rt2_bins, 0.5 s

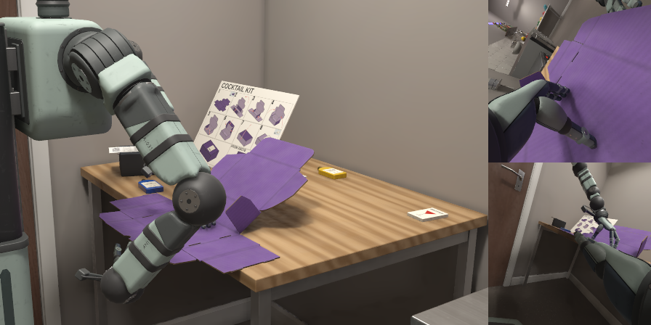R 130 -65 707, -3 71 -70, 70 51 49, 24, tips 47 87 62, 23 120 81, 4 128 87, -15 121 82. L 374 18 772, 7 -4 -100, -4 100 -4, 81, tips 12 14 102, 18 -89 104, 4 -88 104, -10 -90 102. Base. Camera -358 -1296 1307, 54 80 -25, 83 -55 1

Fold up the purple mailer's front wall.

0 167 121 175 123 134 129 175 128 128 128 127 128 128 128 128 128 128 128 128 128 128 128 128 128 128 19 128 125 129 128 128 128 128 128 128 128 128 128 128 128 128
